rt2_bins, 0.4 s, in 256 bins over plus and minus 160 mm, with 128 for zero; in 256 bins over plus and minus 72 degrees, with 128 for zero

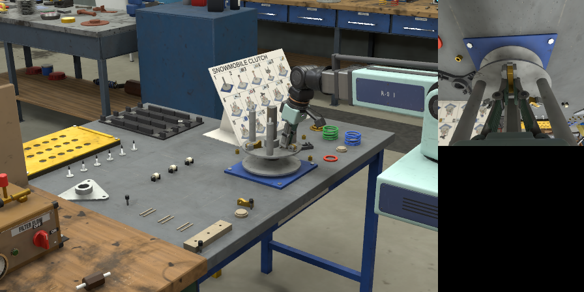R 624 -173 110, 28 -1 -96, 1 100 0, 8. Base. Camera -334 1342 795, 59 -72 -36, -78 -62 -2

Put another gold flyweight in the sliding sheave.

0 129 128 125 128 133 128 254 128 128 128
